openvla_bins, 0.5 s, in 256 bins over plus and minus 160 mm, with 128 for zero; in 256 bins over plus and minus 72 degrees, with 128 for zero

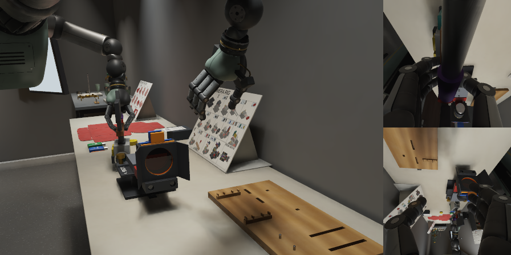R 58 -51 831, -20 78 59, -86 14 -48, 80, tips 0 -50 145, 23 48 147, 0 48 147, -23 48 146. L -272 -1 1333, 10 99 -12, 99 -8 15, 19, tips 0 19 144, 23 -17 147, 0 -17 147, -23 -18 146. Base. Camera 406, -5 -98 -21

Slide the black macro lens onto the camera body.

128 128 128 128 128 128 161 128 128 128 128 128 128 128 128 128 128 128 128 127 115 125 128 128 128 8 128 128 128 128 128 128 128 128 128 128 128 128 128 128 128
